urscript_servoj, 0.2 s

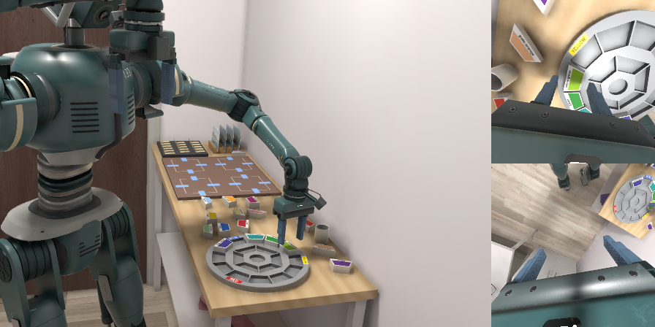R joints 137 33 -97 106 -47 98 -107, 336 -105 503, 0 0 -100, 0 100 0, 110. L joints 44 70 -68 95 -107 69 1, 402 410 58, 1 -1 -100, -41 -91 1, 56. Torso joints 487. Base. Camera 940 -722 683, -50 81 -32, 83 55 7
servoj([2.3942, 0.5831, -1.7011, 1.8497, -0.8225, 1.7029, -1.8696]) # right
rq_move(0) # right
servoj([0.7603, 1.2193, -1.1893, 1.6568, -1.8698, 1.2029, 0.0162]) # left
rq_move(126) # left
set_torso([0.487])
set_base([0.000, 0.000, 0.0000])

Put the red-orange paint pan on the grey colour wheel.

servoj([2.3944, 0.5822, -1.7009, 1.8494, -0.8222, 1.7028, -1.8690]) # right
servoj([0.7529, 1.2845, -1.1729, 1.6645, -1.8234, 1.1865, -0.0333]) # left
rq_move(54) # left
